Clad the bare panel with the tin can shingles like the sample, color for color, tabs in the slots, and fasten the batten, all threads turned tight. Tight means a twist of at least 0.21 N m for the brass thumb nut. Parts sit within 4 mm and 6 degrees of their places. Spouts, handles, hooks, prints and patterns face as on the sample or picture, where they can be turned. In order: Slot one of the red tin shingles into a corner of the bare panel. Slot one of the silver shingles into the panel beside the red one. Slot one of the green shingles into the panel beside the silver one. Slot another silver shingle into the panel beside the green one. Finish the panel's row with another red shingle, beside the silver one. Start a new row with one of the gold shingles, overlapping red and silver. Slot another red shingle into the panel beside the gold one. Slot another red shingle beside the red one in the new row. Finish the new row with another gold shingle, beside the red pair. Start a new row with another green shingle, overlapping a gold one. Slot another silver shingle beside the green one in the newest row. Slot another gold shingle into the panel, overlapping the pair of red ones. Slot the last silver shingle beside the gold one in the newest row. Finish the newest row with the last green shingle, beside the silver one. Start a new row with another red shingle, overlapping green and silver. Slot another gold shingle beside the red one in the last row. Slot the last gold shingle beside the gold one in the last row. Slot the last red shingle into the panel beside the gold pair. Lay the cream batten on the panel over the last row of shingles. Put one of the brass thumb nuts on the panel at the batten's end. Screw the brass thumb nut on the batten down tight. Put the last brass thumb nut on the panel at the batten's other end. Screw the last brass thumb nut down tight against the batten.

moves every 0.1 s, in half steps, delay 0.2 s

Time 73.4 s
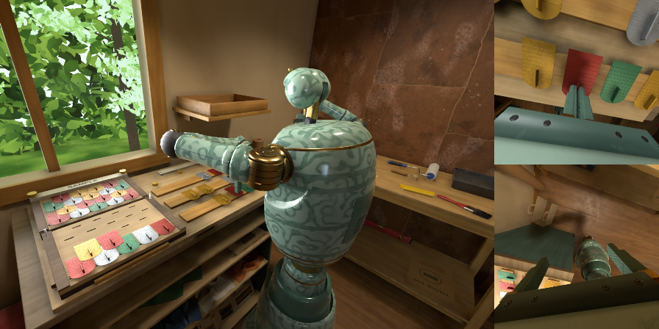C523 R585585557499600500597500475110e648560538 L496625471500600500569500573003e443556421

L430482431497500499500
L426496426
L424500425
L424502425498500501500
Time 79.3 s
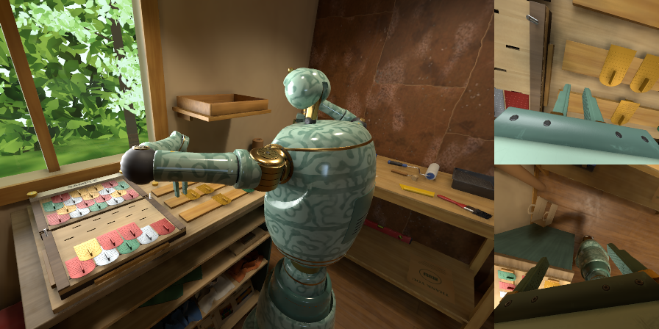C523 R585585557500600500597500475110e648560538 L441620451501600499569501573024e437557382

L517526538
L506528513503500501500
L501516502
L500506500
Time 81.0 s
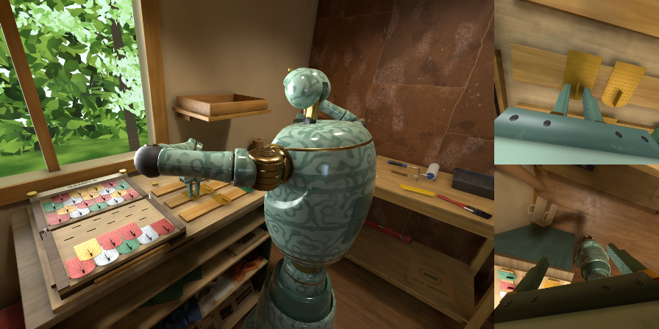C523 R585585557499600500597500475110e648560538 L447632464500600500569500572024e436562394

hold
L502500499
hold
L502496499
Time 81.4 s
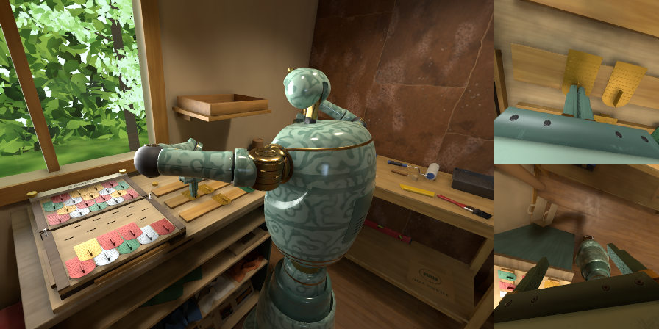C523 R585585557499600500597500475110e648560538 L447632464500600500569500572003e436562394

L500480500
L496460495
L490442476
L482434453499500498500
L475454428
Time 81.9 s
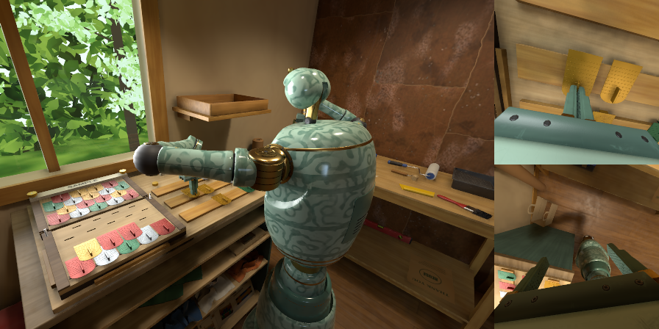C523 R585585557499600500597500475110e648560538 L447626462500600500569500572003e436558390

L468480412497500499500
L465496404497500499500
L465500402497500497500
L465500402
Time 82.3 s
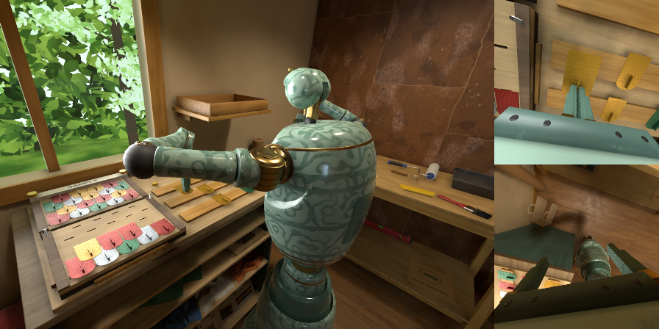C523 R585585557499600500597500475110e648560538 L441617446501600500569500572003e439556371

L465500402497500499500
L465500402496500499500
L465500402
L466500406497500499500
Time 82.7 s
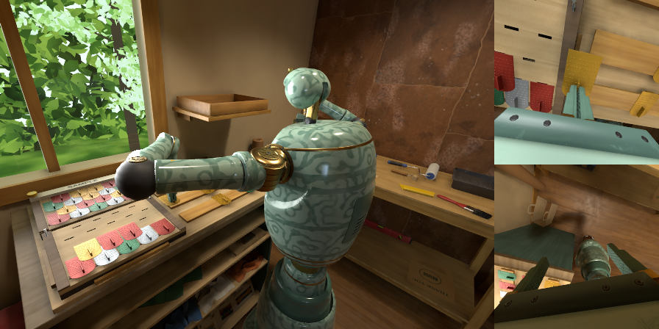C523 R585585557499600500597500475110e648560538 L433618424502600499569499572003e447559352

L468502414
L477510440
L487520468
L494518487
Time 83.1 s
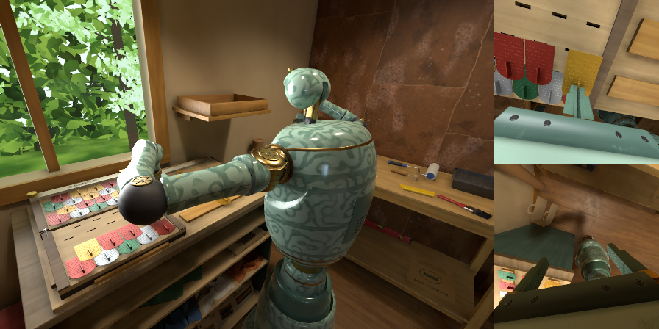C523 R585585557499600500597501475110e648560538 L426618405503600498569499572003e455563340

L499510496
L502504499
L502502499
hold
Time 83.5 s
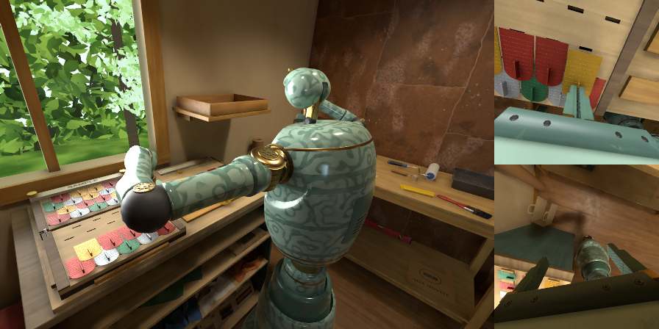C523 R585585557499600500597500475110e648560538 L425621403503600497569500572003e456563339

L500500500
hold
hold
L495504504
L492508507
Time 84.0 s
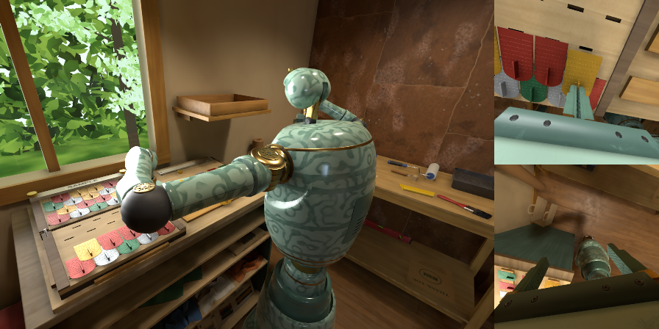C523 R585585557499600500597500475110e648560538 L425622403503600497569500572003e456564339

L495508504
L498510501
L500512500500500500500
L502514499
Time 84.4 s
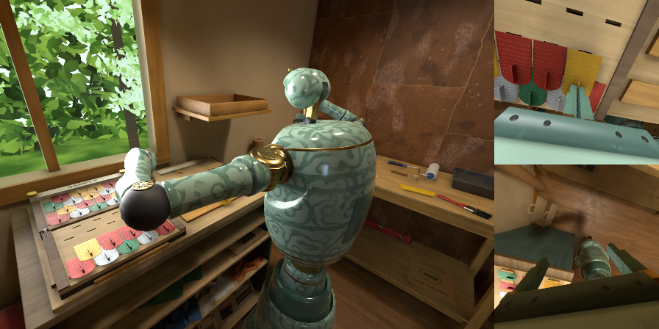C523 R585585557499600500597500475110e648560538 L424624404503600497569500572003e455563341

L502512499
L500508500
hold
hold
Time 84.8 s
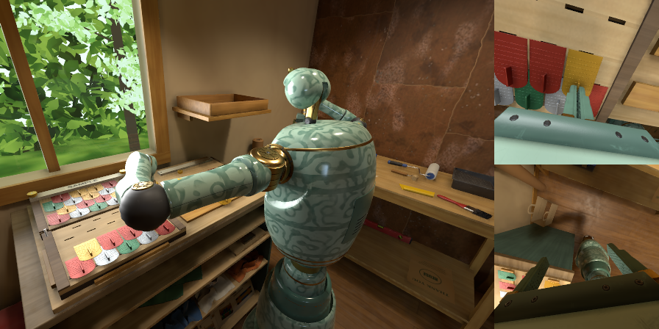C523 R585585557499600500597500475110e648560538 L424626404503600497569500572003e454564341

hold
hold
L502498499
hold
L500498500499500498521
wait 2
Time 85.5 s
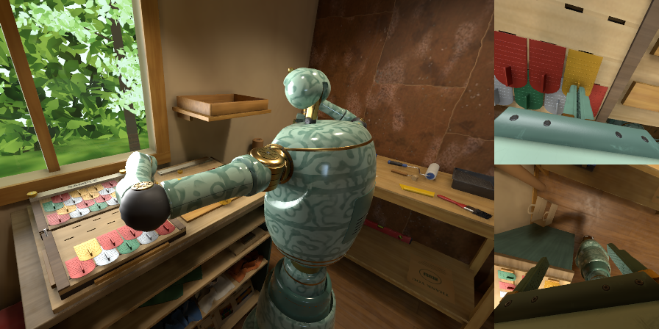C523 R585585557499600500597500475110e648560538 L424626404503600497569500572004e454563341

hold
L499496498
L500484500
L503472503
